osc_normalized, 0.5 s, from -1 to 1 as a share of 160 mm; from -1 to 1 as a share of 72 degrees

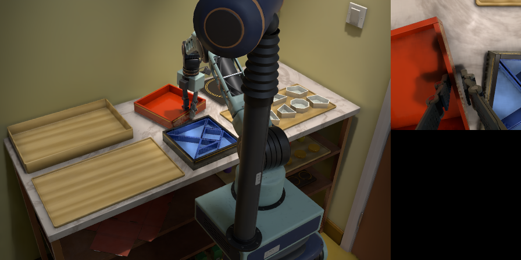R 657 -166 863, 4 1 -100, -95 -30 -4, 22. Base. Camera -622 629 1830, 69 -44 -58, -54 -84 1

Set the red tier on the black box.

[-0.001, 0.001, -0.002, 0.000, 0.000, 0.000, 0.99, 0.000, 0.000, 0.000]
